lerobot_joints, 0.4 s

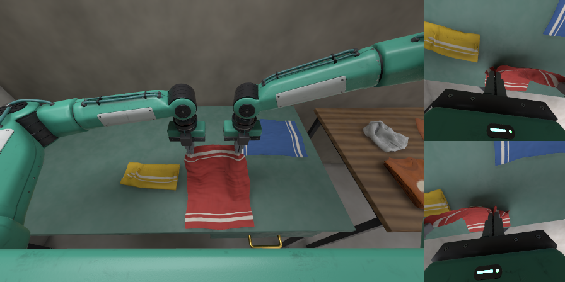R joints 110 27 -120 115 98 -65 80, 493 -94 1025, 0 -1 -100, 1 -100 1, 2. L joints 79 31 -85 114 82 -93 82, 491 76 1023, 0 0 -100, -1 -100 0, 2. Torso joints 717. Base. Head 0 50. Camera 130 0 1505, 64 0 -77, 0 -100 0
{"right_j1.pos": 110.0, "right_j2.pos": 27.5, "right_j3.pos": -120.3, "right_j4.pos": 114.6, "right_j5.pos": 98.2, "right_j6.pos": -64.5, "right_j7.pos": 80.0, "right_grip.pos": 2, "left_j1.pos": 79.5, "left_j2.pos": 31.0, "left_j3.pos": -85.0, "left_j4.pos": 113.5, "left_j5.pos": 81.5, "left_j6.pos": -93.1, "left_j7.pos": 81.6, "left_grip.pos": 2, "t1.pos": 717.1, "forward.pos": 0.0, "left.pos": 0.0, "turn_left.pos": 0.0, "pan.pos": -0.1, "tilt.pos": 50.0}

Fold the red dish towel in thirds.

{"right_j1.pos": 106.8, "right_j2.pos": 25.7, "right_j3.pos": -122.7, "right_j4.pos": 109.7, "right_j5.pos": 92.2, "right_j6.pos": -61.0, "right_j7.pos": 79.5, "right_grip.pos": 1, "left_j1.pos": 77.3, "left_j2.pos": 30.2, "left_j3.pos": -87.2, "left_j4.pos": 108.7, "left_j5.pos": 74.6, "left_j6.pos": -89.3, "left_j7.pos": 78.0, "left_grip.pos": 0, "t1.pos": 718.0, "forward.pos": 0.0, "left.pos": 0.1, "turn_left.pos": 0.0, "pan.pos": -0.1, "tilt.pos": 50.1}
